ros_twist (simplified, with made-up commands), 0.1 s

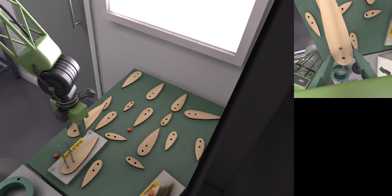R 651 -141 192, 1 0 -100, 78 -62 0, 55. Camera 814 -639 827, 11 71 -70, 99 -11 4

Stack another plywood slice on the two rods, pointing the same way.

twist: {linear: {x: -0.129, y: -0.099, z: -0.005}, angular: {x: 0.00, y: 0.00, z: 0.00}}
gripper: {position: 0.052}
